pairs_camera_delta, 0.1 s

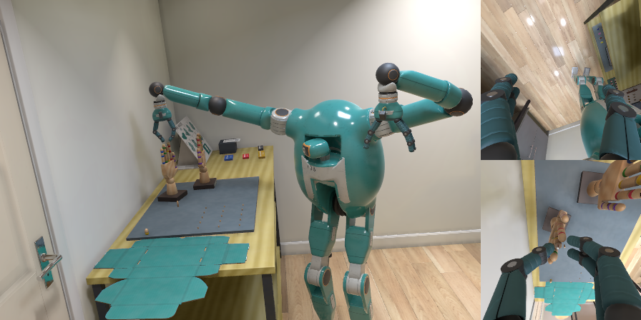R -353 -104 2094, 15 96 23, 99 -16 2, 19, tips 0 -19 146, 12 17 146, -12 17 147. L 491 -47 1449, 11 96 26, -82 -6 56, 126, tips 0 75 145, 12 -74 147, -12 -74 147. Base. Camera 1560, -11 -96 -26

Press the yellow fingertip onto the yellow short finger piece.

R: position x=-3 y=-4 z=-32 rotation rx=+0.1 ry=+0.0 rz=+0.0 grip=+1 thumb thumb_x=+0 thumb_y=+0 thumb_z=+0 index index_x=+0 index_y=+0 index_z=+0 middle middle_x=+0 middle_y=+1 middle_z=+0 | L: position x=+0 y=+1 z=+0 rotation rx=+0.1 ry=+0.0 rz=+0.0
